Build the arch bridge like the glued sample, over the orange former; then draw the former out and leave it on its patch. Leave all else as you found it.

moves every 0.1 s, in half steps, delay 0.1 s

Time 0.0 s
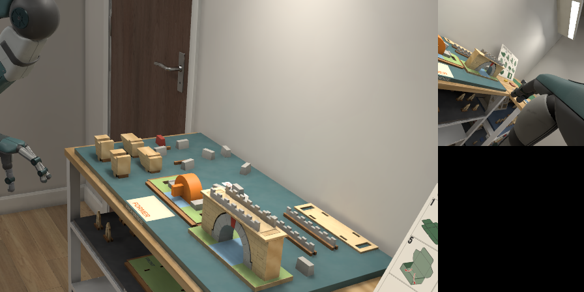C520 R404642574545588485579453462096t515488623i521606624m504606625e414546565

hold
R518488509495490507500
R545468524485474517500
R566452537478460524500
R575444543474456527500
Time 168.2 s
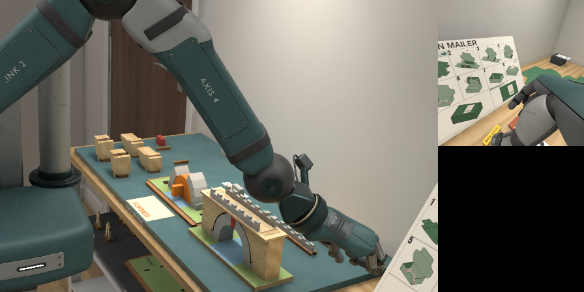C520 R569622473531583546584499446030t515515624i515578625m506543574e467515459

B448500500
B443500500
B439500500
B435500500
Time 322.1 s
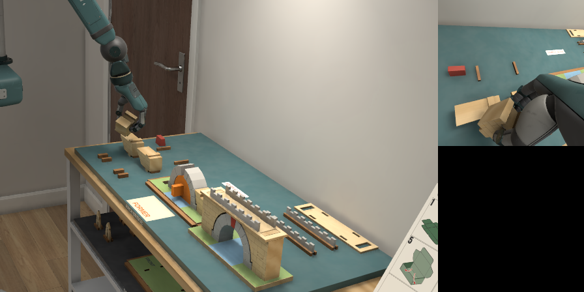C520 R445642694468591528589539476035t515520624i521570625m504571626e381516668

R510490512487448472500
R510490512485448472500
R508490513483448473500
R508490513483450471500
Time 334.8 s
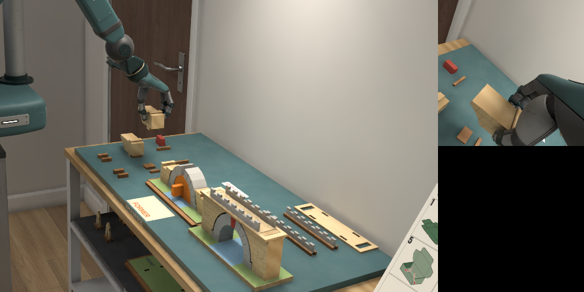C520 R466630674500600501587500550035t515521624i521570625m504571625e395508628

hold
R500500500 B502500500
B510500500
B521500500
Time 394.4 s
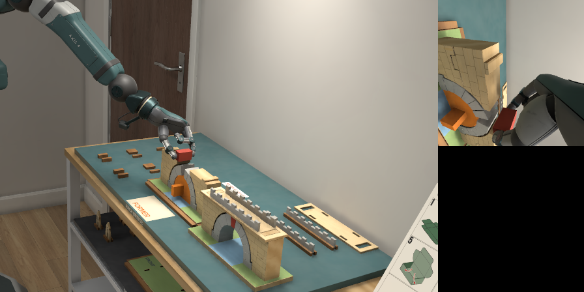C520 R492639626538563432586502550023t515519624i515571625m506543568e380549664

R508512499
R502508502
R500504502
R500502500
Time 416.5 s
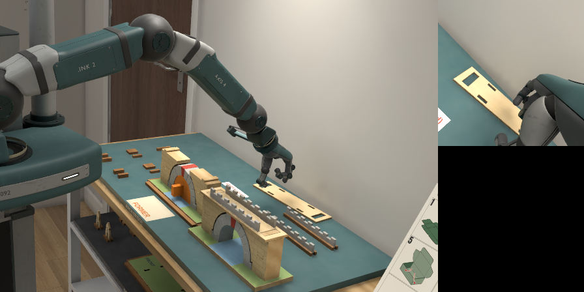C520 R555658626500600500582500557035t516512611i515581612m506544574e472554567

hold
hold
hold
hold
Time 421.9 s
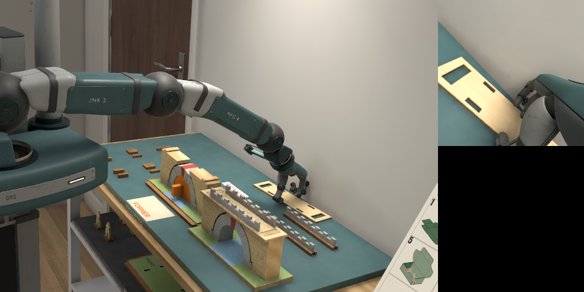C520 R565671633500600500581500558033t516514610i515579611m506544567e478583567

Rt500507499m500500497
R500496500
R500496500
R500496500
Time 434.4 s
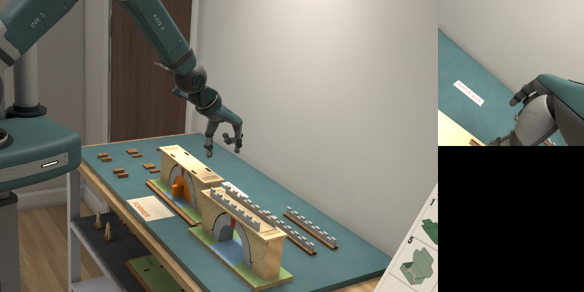C520 R519631614501600503588498548042t515507625i515585625m506544574e442516564

R592500459493502495500t500510500i500488500
R592500459493502495500t500509500i500489500
R590500459493502495500t500509500i500494500
R591500461493500495500t500501499i500497499
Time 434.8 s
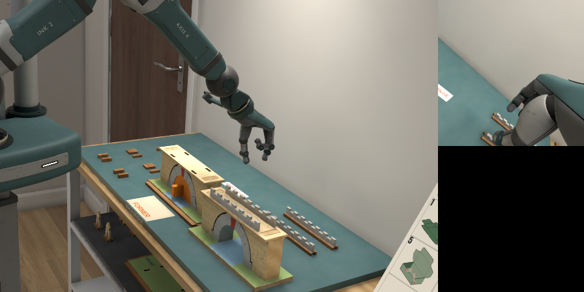C520 R539631606504600498589498546021t515521625i515570626m506544574e451523562

R591502461491500496500t501505498i501492498m500500498
R591510461491500497500t500501500i500498500m500500501
R585528462493500497500t500506499i500495499m500500499
R574548468493498495500t501508499i501494499m500500497
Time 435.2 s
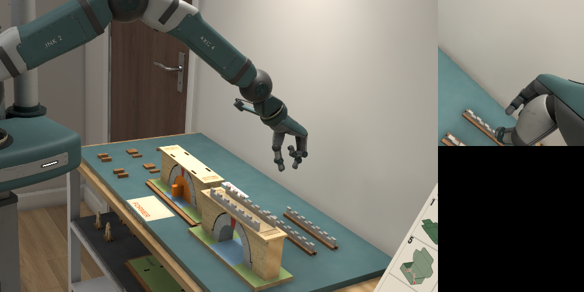C520 R559632598505599491589499546012t515526623i516563624m506544573e460535560

R551570479493494495500t500499500i499502500m500500501
R530584486493492495500t500498501i499505501
R517578493495494497500m500500502
R509560494498496498500m500500501
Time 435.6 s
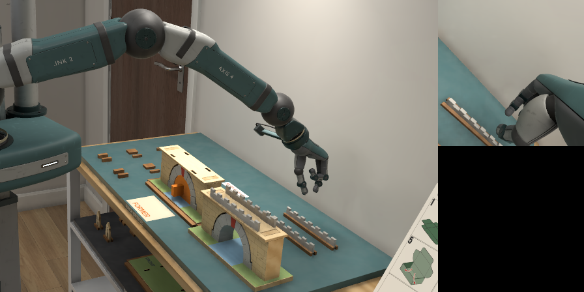C520 R571646592508599486587500549010t515528624i515564625m506543574e469552559

R504532497498498498500
R502510500
hold
hold
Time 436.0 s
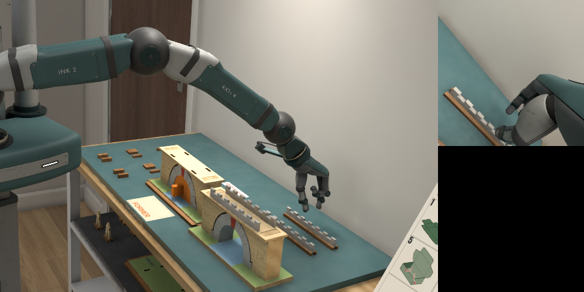C520 R573654592509598484586500551013t515527624i515567625m506543574e471559559

R500524498
R499546496
R501546496
R502534498
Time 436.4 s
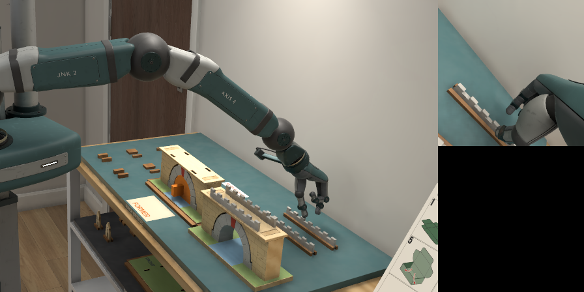C520 R572658591509598484586500551013t515527624i515567625m506543575e472563559

R500522498
R500516498
hold
hold
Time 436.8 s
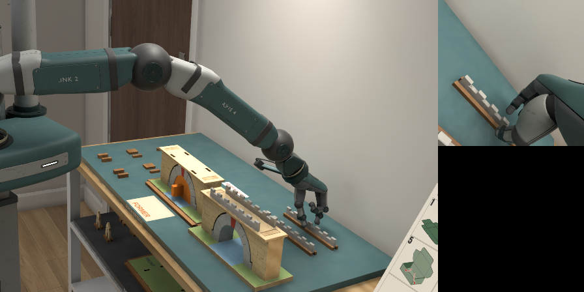C520 R573665591509598484586500551013t515527624i515567625m506543575e472567559

R500500500t500506500i500496500
hold
Ri500495500
Rt500505500i500495500
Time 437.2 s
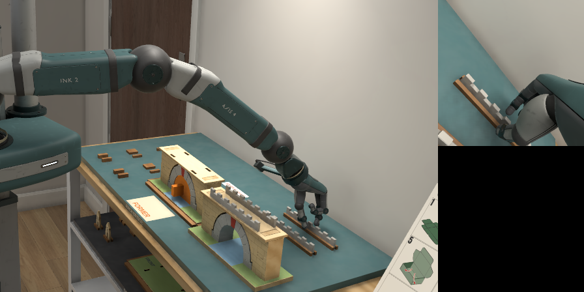C520 R573665591509598484586500550008t515531624i515564625m506543574e472568559

Rt500504500i501495500
Rt500504500i501495500
Rt500504500i501495500
Rt500505500i500495500
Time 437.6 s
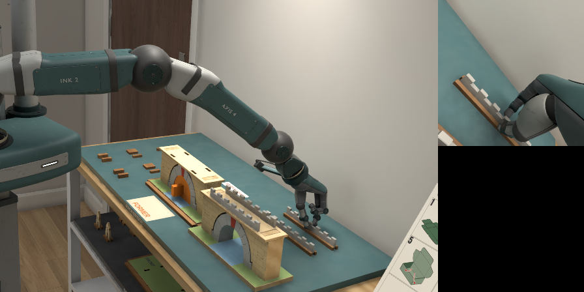C520 R573665591509598484586500550001t515536624i516559625m506543574e472568559

Rt500500499i500495500
Rt500499500i500495500
Rt500505498i500496498m500500499
Rt501508498i501496498m500500497
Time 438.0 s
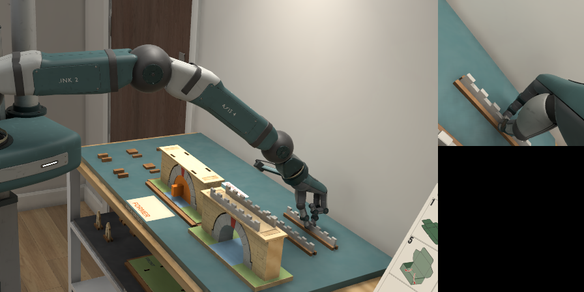C520 R573665591509598484586500551000t515537625i516555626m506543574e472568559

Rt501509498
Ri501495498m500500497
R500496500i501494498m500500497
R496482499m500500497
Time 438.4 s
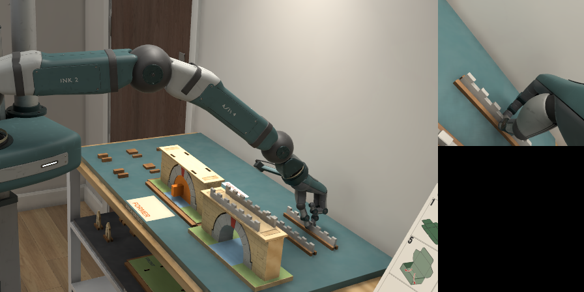C520 R573665591509598484586500550000t515538624i516555626m506544572e472568559

R489464496
R468444490m500500497
R446432483
R431426480
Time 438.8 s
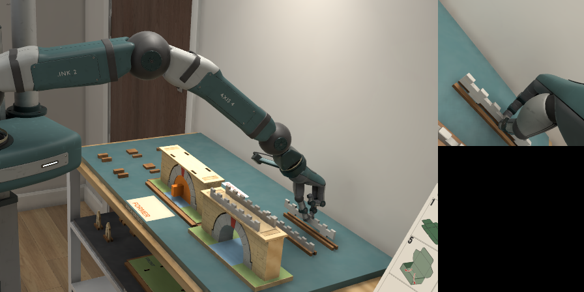C520 R570658590509598484586500550000t515538624i516555626m507544568e471558559

R427426477
R424424475
R422424475
R422424475
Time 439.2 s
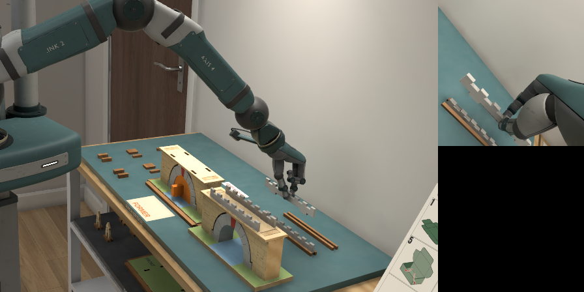C520 R554642585510598485586499551000t515538624i516555626m507544567e461534556

R425424477
R427426477500502502500
R433434477
R459460485
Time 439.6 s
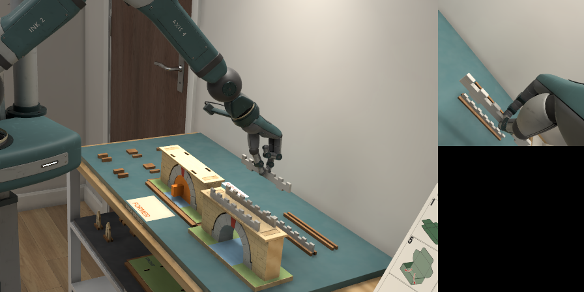C520 R538626580510598485587499550000t515538624i516555626m507544567e446515551

R487486494
R500500500
hold
B499500500
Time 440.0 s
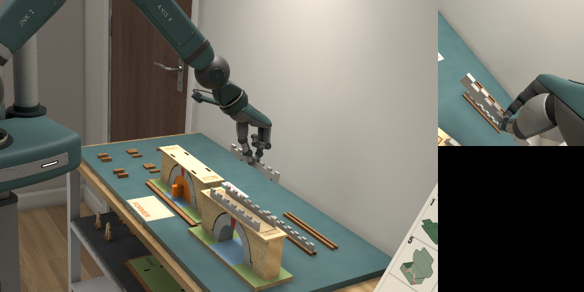C520 R533621578509598485587500550000t515538624i516555626m507544567e441510550

B493500500
B482500500
B469500500
B457500500
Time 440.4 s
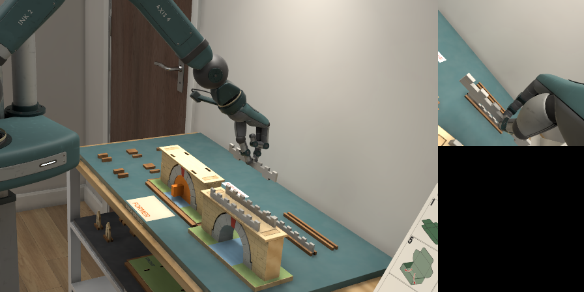C520 R531621580509598485587500550000t515538624i516555626m507544567e439510552

B448500500
B441500500
B438500501
B437500501
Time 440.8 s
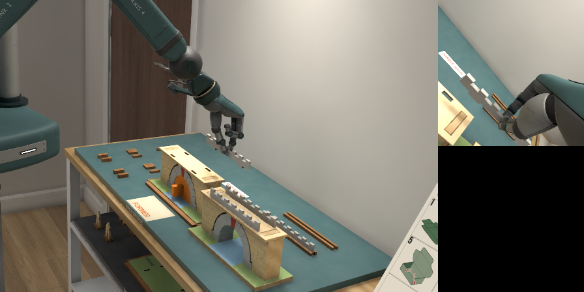C520 R515621596509598485587500550000t515538624i516555626m507544567e423510568

B440500500
B445500500
B453500500
B462500500
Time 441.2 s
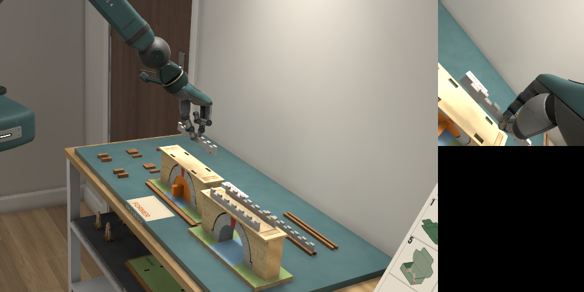C520 R497620616509598485587500550000t515538624i516555626m507544567e405510586

B474500500
B488500500
hold
hold
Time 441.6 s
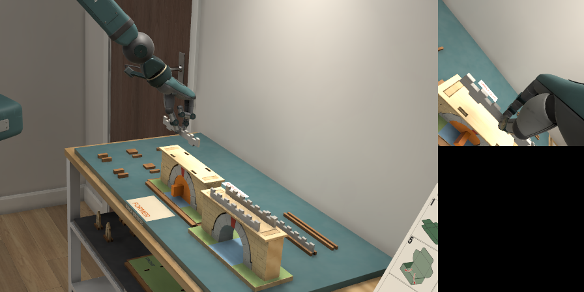C520 R488620624509598485587500550000t515538624i516555626m507544567e397510595

hold
hold
hold
hold
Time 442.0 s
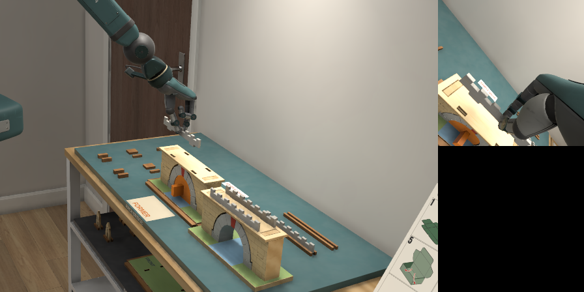C520 R488621624509598485587500550000t515538624i516555626m507544567e397510595

R503524493502502498500
R506548489501502496500
R508552488501502494500
R508544490503502493500
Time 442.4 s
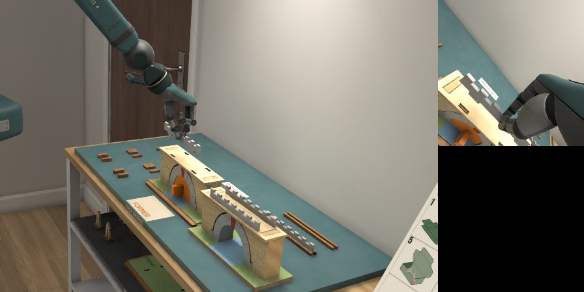C520 R489626623510598485587498549000t515538624i516555626m507544567e400513595

R505534493
R501526494502502498500
R502520498
R500514500
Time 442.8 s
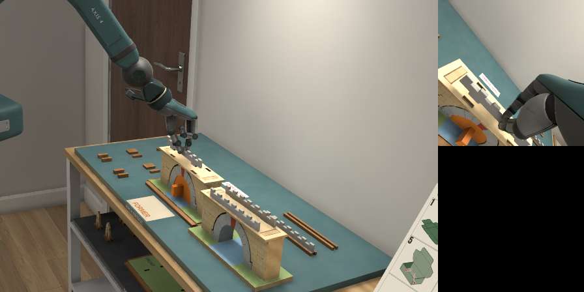C520 R491634621513598486588495548000t515538624i516555626m507544567e404517596

R500506500
hold
R500502500
hold
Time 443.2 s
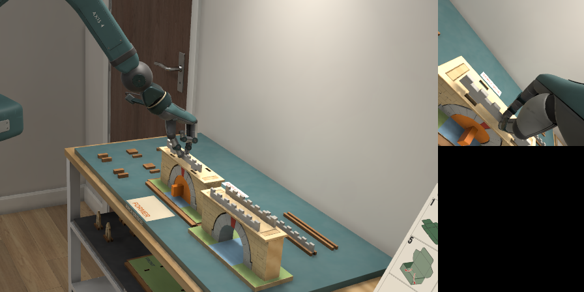C520 R491636621514598486588494547000t515538624i516555626m507544567e405518596

hold
hold
R498504498
R498508498
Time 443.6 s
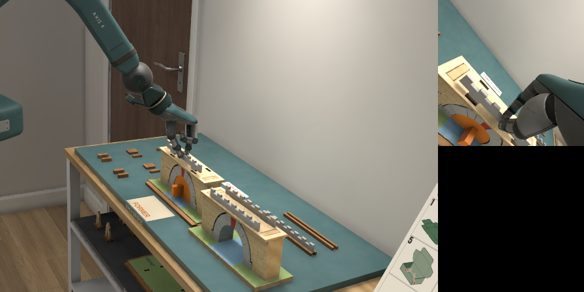C520 R491636621514598486588494547000t515538624i516555626m507544567e405518596

R500510498
R500508500
R500504500
hold
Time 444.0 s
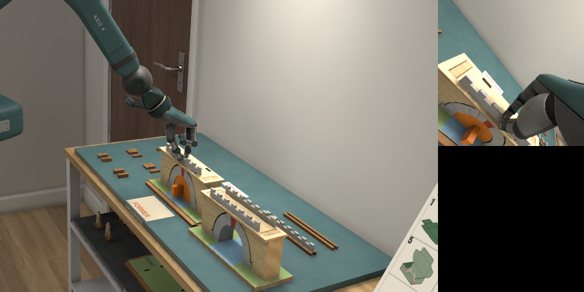C520 R491638621513598486588495547000t515538624i516555626m507544567e406519596

hold
R500502500
R500506500t500504499i501495498
Rt500501500i500498500
Rt500499500i500501500
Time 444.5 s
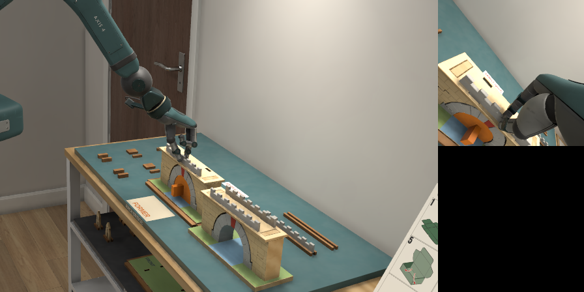C520 R491639621514598486588494547000t515538624i516555626m507544567e407519596

Rt500497500i499503500
Rt500495500i499505500
Rt500492499i499509499m500500502
Rt500494500i499507500m500499504
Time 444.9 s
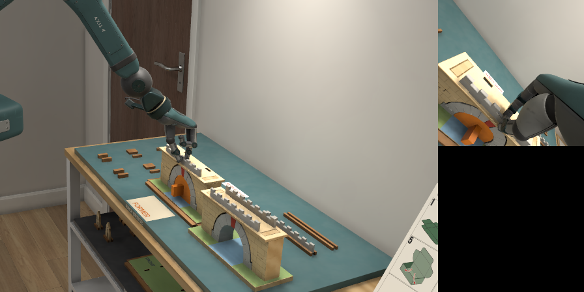C520 R491639621514598486588494547000t515535625i516557626m507544567e407519596

Rm500498504
R500498500t500496500i500504500m500499504
R500482500500498500500
R503466506
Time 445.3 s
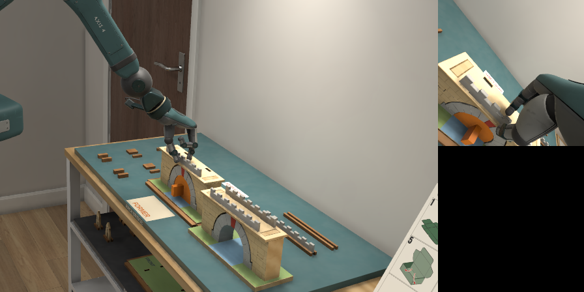C520 R491639621514598486588495547009t515530624i515564626m507542571e407519596

R523464528500498502500m500501502
R550472550501496504500
R569484565501496504500
R574494572503496504500
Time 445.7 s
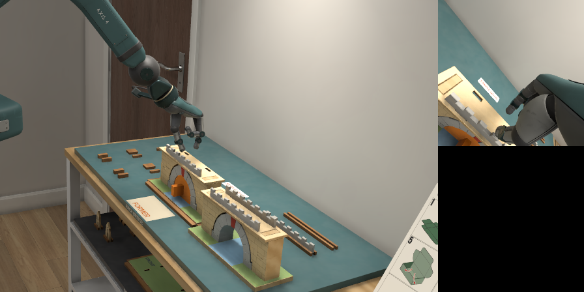C520 R496632627512598487587496549013t515527624i515567625m507543573e406519598

R572506574503496504500
R572522570503496504500
R559550558503498504500
R544578543
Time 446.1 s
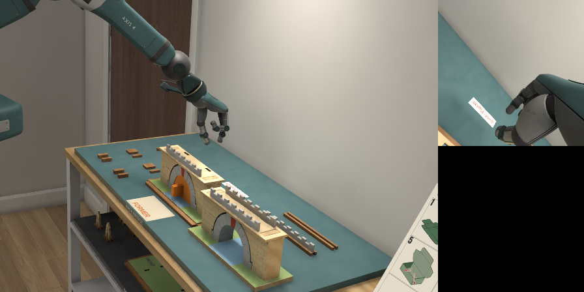C520 R512633642509599488586498552013t515527624i515567625m507543574e415533605

R528592530502502502500
R518590519502502502500
R508558509502502502500
hold
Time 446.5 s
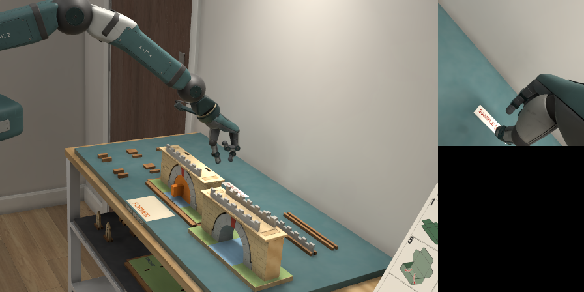C520 R519651649506599489586500551013t515527624i515567625m507543574e423552610

hold
hold
hold
B506500500
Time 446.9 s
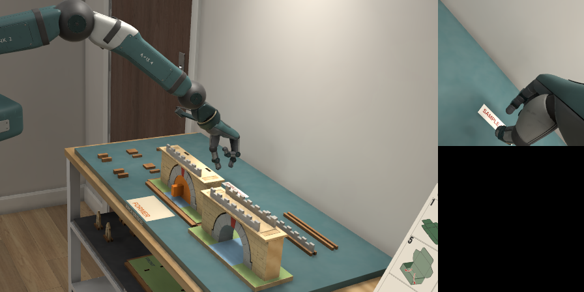C520 R519654650506599490586500551013t515527624i515567625m507543574e423554610

B516500500
B528500500
R503502495500500500500 B538500500
B547500499
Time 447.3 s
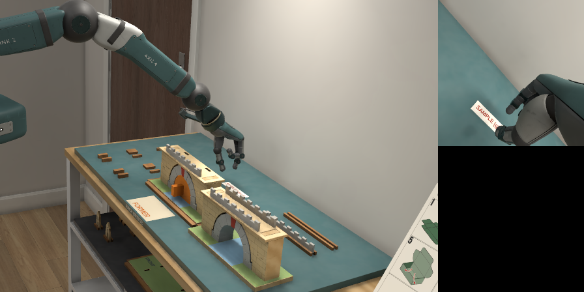C520 R524654645506599490586500551013t515527624i515567625m507543574e428554605

R500500500 B554500499
B560500499
B564500500
B566500500
